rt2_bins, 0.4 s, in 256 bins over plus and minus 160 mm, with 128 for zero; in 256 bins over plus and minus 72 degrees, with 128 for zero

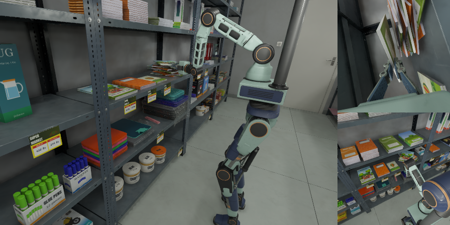R 693 -168 1054, 94 -35 1, 1 0 -100, 7. Base. Camera -39 1193 1263, 44 -82 -38, -87 -49 5

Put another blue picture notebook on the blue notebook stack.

0 122 164 128 128 127 134 255 128 128 128
